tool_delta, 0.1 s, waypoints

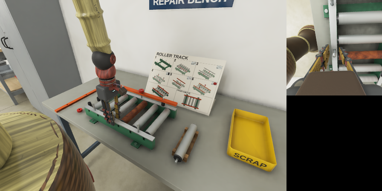R -148 422 499, 0 100 0, 55 0 83, 37. Camera 498, -1 52 85, 100 3 0

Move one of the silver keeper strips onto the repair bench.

R500500499500500501479
